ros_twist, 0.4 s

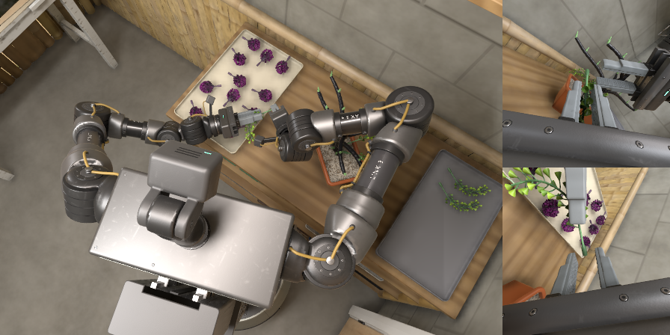R 481 -57 968, 69 41 -60, 38 50 78, 27. L 471 1 938, 49 -87 3, -73 -39 57, 16. Base. Camera 15 -151 1983, 26 11 -96, 28 -96 -4

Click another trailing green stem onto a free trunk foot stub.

right_twist: {linear: {x: 0.025, y: -0.021, z: 0.046}, angular: {x: -0.46, y: 0.14, z: 0.51}}
right_gripper: {position: 0.036}
left_twist: {linear: {x: 0.001, y: -0.008, z: -0.002}, angular: {x: 0.06, y: -0.04, z: -0.07}}
left_gripper: {position: 0.010}
cmd_vel: {linear: {x: 0.000, y: 0.000}, angular: {z: 0.000}}
